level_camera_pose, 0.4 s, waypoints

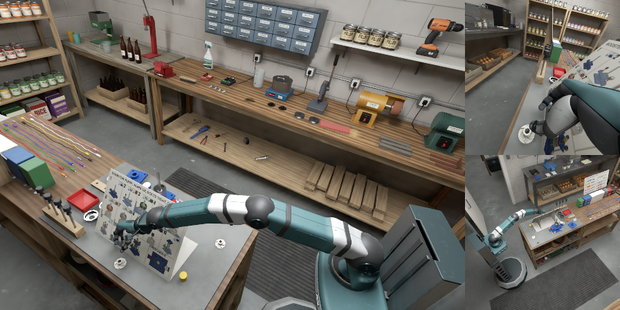R -350 888 534, -32 88 -34, -73 0 68, 16, tips 15 25 124, 16 68 125, 6 44 74. Base. Camera 1008, 6 61 79, 100 -9 0
R412722384468588466427500568016t500500500i500500500m500500500 B500500500

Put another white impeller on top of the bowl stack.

R412740382468588465426500567016m500500499
